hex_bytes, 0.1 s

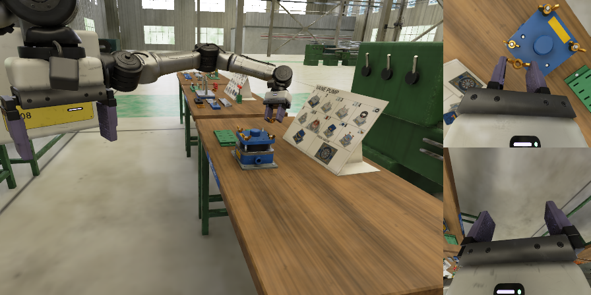R -203 125 349, 0 100 0, -72 0 -70, 94. L 206 266 1018, -23 83 -51, -75 18 63, 38. Camera 1256, 1 36 93, 100 -2 0

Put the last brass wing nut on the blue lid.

8007FF8008008008000007978A87CD7CA94E745B14
